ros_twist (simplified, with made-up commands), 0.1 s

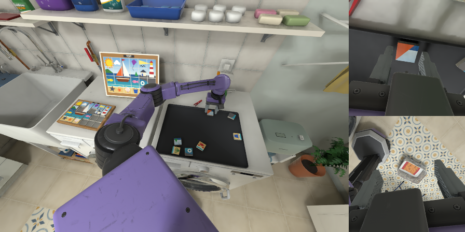R 258 -561 464, 0 0 -100, 0 -100 0, 94. L 583 286 31, 0 0 -100, 64 -77 0, 48. Base. Head 50 52. Camera 98 57 608, 39 47 -79, 77 -64 0

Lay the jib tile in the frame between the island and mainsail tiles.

right_twist: {linear: {x: 0.000, y: 0.000, z: 0.000}, angular: {x: 0.00, y: 0.00, z: 0.00}}
right_gripper: {position: 0.094}
left_twist: {linear: {x: -0.002, y: 0.002, z: -0.014}, angular: {x: 0.00, y: 0.00, z: 0.00}}
left_gripper: {position: 0.049}
cmd_vel: {linear: {x: 0.000, y: 0.000}, angular: {z: 0.00}}
head: {pan: 0.00, tilt: 0.00}
